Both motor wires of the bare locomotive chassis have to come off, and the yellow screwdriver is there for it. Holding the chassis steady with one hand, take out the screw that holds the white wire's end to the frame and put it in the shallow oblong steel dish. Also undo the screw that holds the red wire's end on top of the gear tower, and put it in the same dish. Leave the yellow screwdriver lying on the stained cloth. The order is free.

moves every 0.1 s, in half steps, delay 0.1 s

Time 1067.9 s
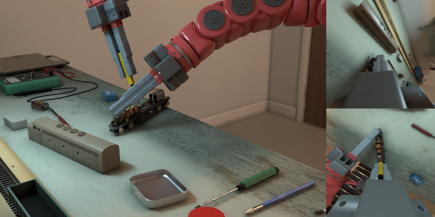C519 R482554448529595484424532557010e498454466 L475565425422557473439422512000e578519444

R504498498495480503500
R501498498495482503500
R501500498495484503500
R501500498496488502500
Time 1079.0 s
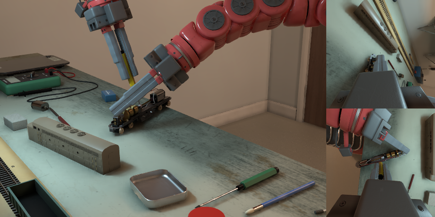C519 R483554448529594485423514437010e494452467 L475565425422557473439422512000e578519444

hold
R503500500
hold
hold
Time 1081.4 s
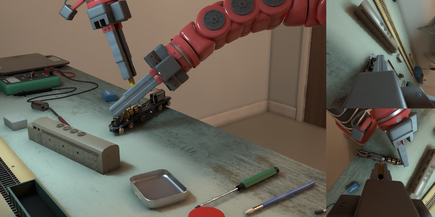C519 R483554448530594485463497407010e493451468 L475565425422557473439422512000e578519444

hold
hold
R503500500496486502500
R504500498493472505500
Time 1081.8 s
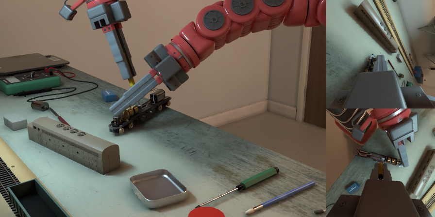C519 R483554448530594485465496406010e493451468 L475565425422557473439422512000e578519444

R504500498493474505500
hold
R504500501497494500500
hold
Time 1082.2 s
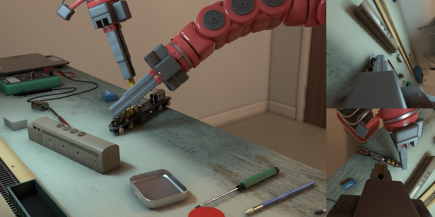C519 R483554448530594485476492403010e493451468 L475565425422557473439422512000e578519444

hold
hold
R504500501496484502500
R504500501492472504500
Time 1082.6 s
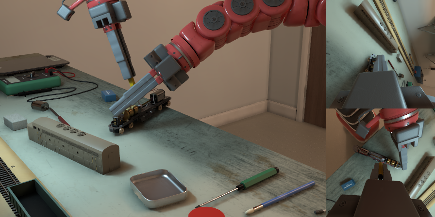C519 R483554448530594485477491403010e493451468 L475565425422557473439422512000e579519444

R503500500493474502500
R503500500496484502500
hold
hold
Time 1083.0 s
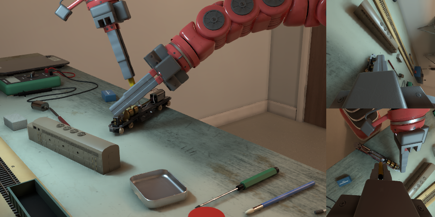C519 R483554448530594485489488401010e493451468 L475565425422557473439422512000e579519444

hold
R504500501499494502500
R503500500499490502500
hold
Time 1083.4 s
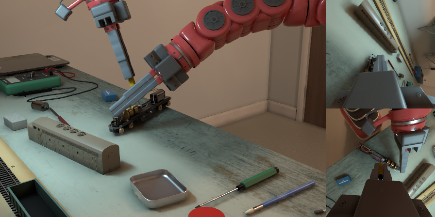C519 R483554448530594485491487401010e493451468 L475565425422557473439422512000e578519444

hold
hold
hold
hold
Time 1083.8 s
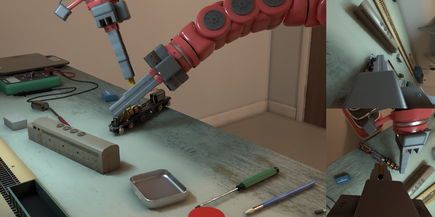C519 R483554448530594485494486401010e493451468 L475565425422557473439422512000e578519444

hold
hold
hold
R503498500
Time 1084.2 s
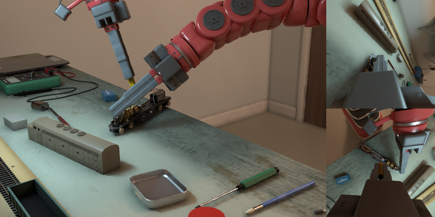C519 R483554448530594485494487401010e493451468 L475565425422557473439422512000e578519444

R501496498
R500494500
R496492502
R496492502
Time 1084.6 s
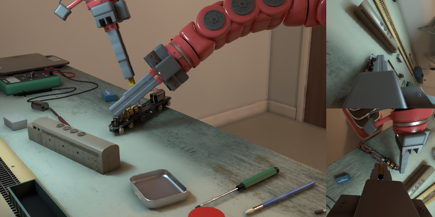C519 R482554448530594486494487401010e493451468 L475565425422557473439422512000e579519444

hold
hold
hold
R503498500512540494500
R503498500524580489500
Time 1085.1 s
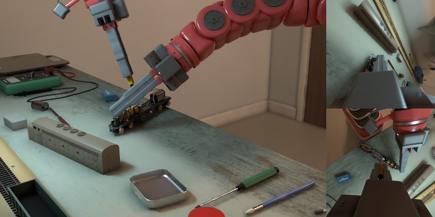C519 R482554448530594486494487401010e493451468 L475565425422557473439422512000e579519444

R503496500535612484500
R503496500539622482500e513512490
R503498500540626481500
R501498498542626479500
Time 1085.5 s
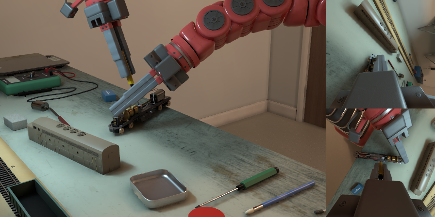C519 R482553448530594485439507421010e494451467 L475565425422557473439422512000e578519444

R500498500542628479500
R501498498542628479500
R501498498542628482500
R503498500542628482500
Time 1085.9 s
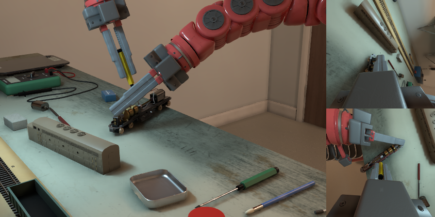C519 R482553448530594485407526475010e496453466 L475565425422557473439422512000e578518444

R504498501540628481500
R503498502539622480500
R504498501528588487500
R500498500516550492500
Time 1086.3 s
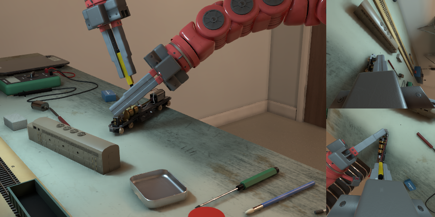C519 R482553448530594485419533548010e498455465 L475565425422557473439422512000e578518444

hold
hold
hold
hold
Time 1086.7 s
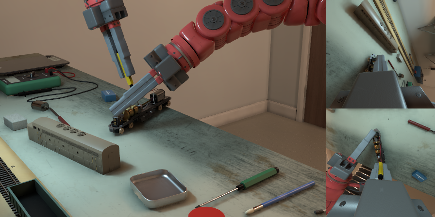C519 R482554448530594486432532567010e499456464 L475565425422557473439422512000e578518444

hold
R504496501499500502500
hold
hold
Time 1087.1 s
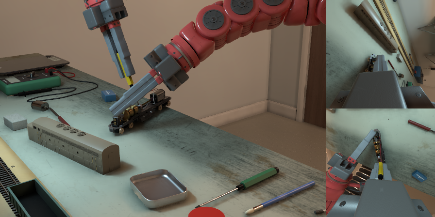C519 R482554448530594485432532567010e499456464 L475565425422557473439422512000e578518444

R502498501500500503500
R502498501
hold
hold
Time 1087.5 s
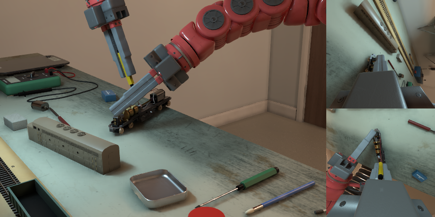C519 R482553448529595485432531566010e499455465 L475565425422557473439422512000e578518444

hold
R504498501497494500500
R507498498496488502500
R507498498495482503500
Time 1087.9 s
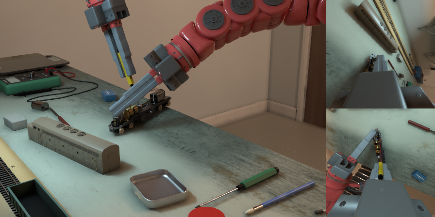C519 R482553448529595485431531565010e499455465 L475565425422557473439422512000e578518444

R507500498495480503500
R506500499493480502500
R504500501493482502500
R506500499495484503500
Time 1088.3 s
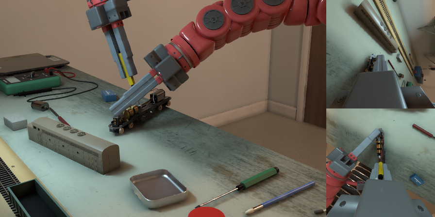C519 R482554448529595485424532556010e499454465 L475565425422557473439422512000e578518444

R504500501496488502500
R503498500
R503496500499496502500
hold
